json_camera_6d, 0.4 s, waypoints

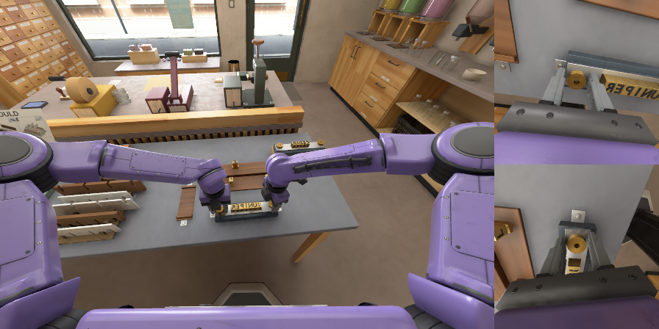R 95 149 624, 0 66 75, 37 70 -61, 38. L -103 164 611, 0 66 75, 100 -7 7, 38. Base. Camera 1458, 0 -66 -75
{"right": {"position": [0.095, 0.149, 0.624], "rotation": [0.928, -0.280, 0.246, 0.373, 0.698, -0.612], "gripper": 0.038}, "left": {"position": [-0.103, 0.164, 0.611], "rotation": [-0.099, -0.747, 0.658, 0.995, -0.074, 0.066], "gripper": 0.038}, "base": [0.000, 0.000, 0.000]}

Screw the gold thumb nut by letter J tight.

{"right": {"position": [0.094, 0.149, 0.624], "rotation": [0.928, -0.281, 0.246, 0.373, 0.698, -0.611], "gripper": 0.022}, "left": {"position": [-0.103, 0.165, 0.611], "rotation": [-0.101, -0.746, 0.658, 0.995, -0.076, 0.066], "gripper": 0.022}, "base": [0.000, 0.000, 0.000]}
